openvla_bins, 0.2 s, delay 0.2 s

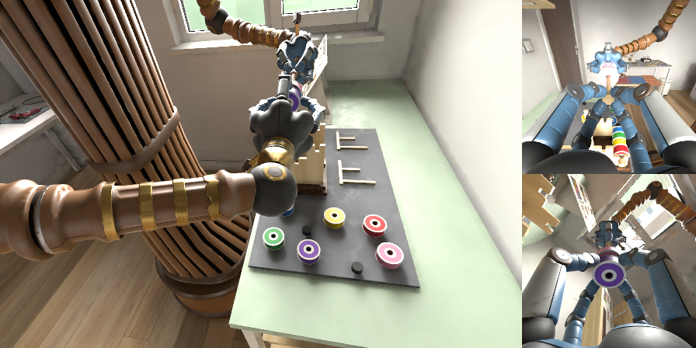R 64 -167 581, 17 -68 71, -11 -73 -67, 52, tips 0 -36 178, 36 -1 178, 0 36 178, -36 0 178. L 94 -289 710, -18 67 -72, -77 -55 -32, 16, tips 0 17 179, 19 0 179, 0 -18 179, -18 0 179. Base. Camera 602, -11 -74 -66

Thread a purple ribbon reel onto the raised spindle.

129 124 132 128 128 128 48 128 128 128 128 128 128 128 128 128 128 128 128 128 128 128 128 128 128 1 128 128 128 128 128 128 128 128 128 128 128 128 128 128 128
